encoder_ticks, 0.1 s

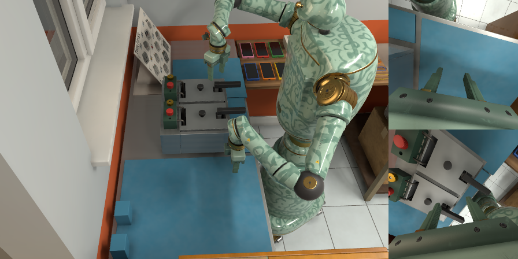R joints 107 24 -89 103 138 -113 161, 428 -65 297, 1 0 -100, -71 -71 -1, 60. L joints 45 59 -48 123 111 -123 -83, 379 283 133, 1 0 -100, -1 100 0, 50. Torso joints 369. Base. Camera 553 1066 1226, -2 -66 -75, -100 4 -1
3261,2323,1031,3223,3614,765,3884,60,2561,2716,1505,3451,3310,643,1100,50,369,0,0,2048

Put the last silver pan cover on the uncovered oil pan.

3326,2374,996,3274,3661,788,3867,60,2562,2716,1505,3451,3310,642,1100,50,369,0,0,2048
